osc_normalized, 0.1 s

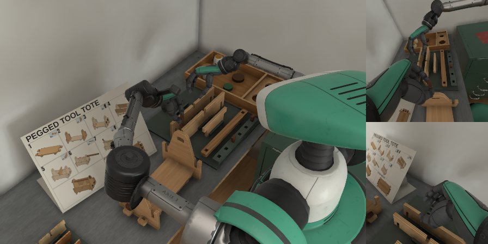R 574 -320 199, 6 48 -87, 94 25 21, 28, tips 15 25 124, 21 68 125, 4 69 125, -12 68 122, -28 71 109. L 485 -125 267, -36 -18 -92, -42 91 -1, 7, tips 15 -31 124, 15 -62 125, 7 -45 63, -10 -42 56, -22 -42 51. Base. Camera -105 564 1131, 46 -55 -70, -77 -64 0

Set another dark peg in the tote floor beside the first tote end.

[0.000, 0.000, 0.000, 0.000, 0.000, 0.000, 0.41, 0.000, 0.000, 0.000, 0.000, 0.000, 0.000, 0.000, 0.000, 0.000, 0.000, 0.000, 0.000, 0.000, 0.000, 0.000, 0.000, 0.000, 0.000, 0.000, 0.000, 0.000, 1.00, 0.000, 0.000, 0.000, 0.000, 0.000, 0.000, 0.000, 0.000, 0.000, 0.000, 0.000, 0.000, 0.000, 0.000, 0.000, 0.000, -0.005, 0.003]
